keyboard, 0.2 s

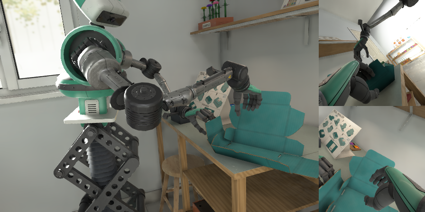R 297 244 861, 2 96 26, 73 -19 66, 41, tips 15 19 124, 21 75 125, 4 75 125, -13 75 122, -28 78 109. L 178 351 975, 44 68 -59, -37 74 56, 35, tips 15 -22 124, 21 -72 126, 4 -72 125, -12 -73 122, -28 -75 109. Base. Camera 422, -2 23 97, 100 9 0

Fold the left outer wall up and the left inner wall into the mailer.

R> a15 f18 s36 i5 q6 j1 x5 thumb 0 1 0 index 0 -2 0 ring 0 -1 0 little 0 -1 0 L> w4 k1 q1 l1 x1
